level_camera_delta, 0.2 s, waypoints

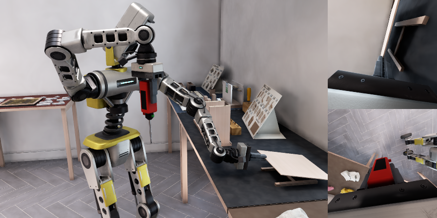R -59 212 954, 1 100 0, -68 1 73, 42. L 425 552 1200, 99 14 10, -14 99 -1, 2. Base. Camera 1432, -1 25 97, 100 3 0

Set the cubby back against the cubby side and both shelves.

R500499500500500500490 L500463500500500499498 B500500500
